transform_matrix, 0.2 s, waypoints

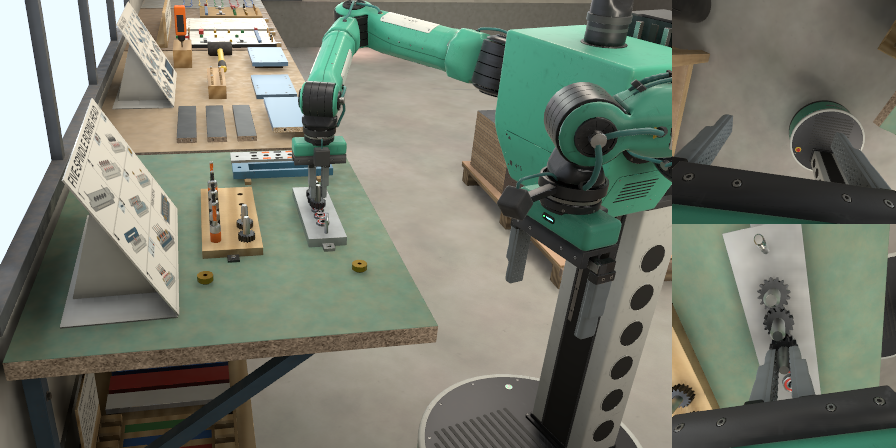R 469 -318 66, -1 0 -100, -97 24 1, 13. L 509 430 258, 0 0 -100, 0 -100 0, 110. Base. Camera 1015 911 675, -39 -80 -46, -91 42 4
right matrix: -0.242 -0.970 -0.007 0.469 -0.970 0.242 -0.002 -0.318 0.004 0.006 -1.000 0.066; gripper: 0.013
left matrix: 1.000 0.001 -0.002 0.509 0.001 -1.000 -0.001 0.430 -0.002 0.001 -1.000 0.258; gripper: 0.110
base: 0.000 0.000 0.000

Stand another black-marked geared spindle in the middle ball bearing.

right matrix: -0.241 -0.970 -0.006 0.469 -0.970 0.241 -0.003 -0.319 0.004 0.005 -1.000 0.059; gripper: 0.000
left matrix: 1.000 0.001 -0.001 0.509 0.001 -1.000 -0.001 0.430 -0.001 0.001 -1.000 0.258
